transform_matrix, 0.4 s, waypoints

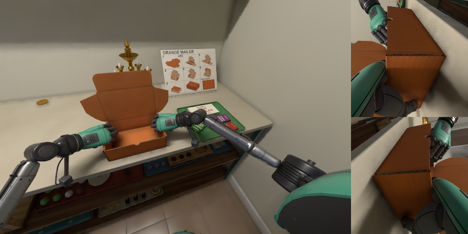R 562 -117 846, 66 11 -75, -1 99 13, 10, tips 14 34 124, 21 58 124, 4 60 125, -13 61 122, -28 62 110. L 565 112 850, 71 -10 -70, 1 99 -13, 10, tips 13 -33 124, 20 -57 125, 4 -59 125, -12 -61 122, -28 -62 110. Base. Head -19 33. Camera 147 -30 1287, 70 -28 -66, -33 -94 5
right matrix: -0.754 -0.010 0.656 0.562 0.079 0.991 0.105 -0.117 -0.652 0.131 -0.747 0.846; gripper: 0.010; thumb: 0.014 0.034 0.124; index: 0.021 0.058 0.124; middle: 0.004 0.060 0.125; ring: -0.013 0.061 0.122; little: -0.028 0.062 0.110
left matrix: -0.704 0.014 0.710 0.565 -0.084 0.991 -0.103 0.112 -0.705 -0.132 -0.697 0.850; gripper: 0.010; thumb: 0.013 -0.033 0.124; index: 0.020 -0.057 0.125; middle: 0.004 -0.059 0.125; ring: -0.012 -0.061 0.122; little: -0.028 -0.062 0.110
base: 0.000 0.000 0.000
head: -0.338 0.580

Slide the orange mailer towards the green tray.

right matrix: -0.752 -0.011 0.659 0.562 0.079 0.991 0.107 -0.117 -0.654 0.133 -0.744 0.845; gripper: 0.049; thumb: 0.015 0.011 0.124; index: 0.021 0.082 0.126; middle: 0.004 0.078 0.125; ring: -0.013 0.083 0.122; little: -0.028 0.083 0.109
left matrix: -0.701 0.017 0.713 0.564 -0.084 0.991 -0.106 0.112 -0.708 -0.134 -0.694 0.850; gripper: 0.031; thumb: 0.015 -0.023 0.124; index: 0.020 -0.070 0.125; middle: 0.004 -0.070 0.125; ring: -0.012 -0.070 0.122; little: -0.028 -0.073 0.109
